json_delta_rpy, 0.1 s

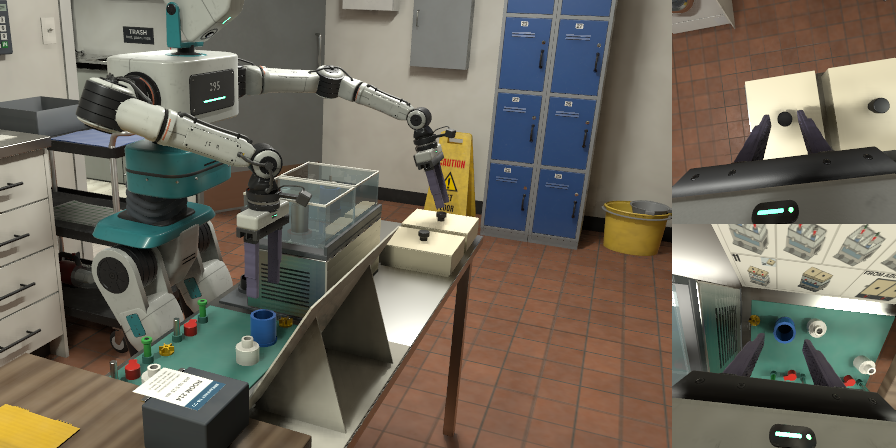R 450 -319 129, -1 1 -100, -5 -100 -1, 72. L 635 480 119, 34 -1 -94, -2 -100 0, 50. Base. Camera 1041 -1440 687, -34 88 -32, 93 37 3

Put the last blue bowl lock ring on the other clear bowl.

{"right": {"position": {"x": -0.2, "y": -0.5, "z": -9.0}, "rotation": {"roll": 0.0, "pitch": -0.1, "yaw": 0.4}}}
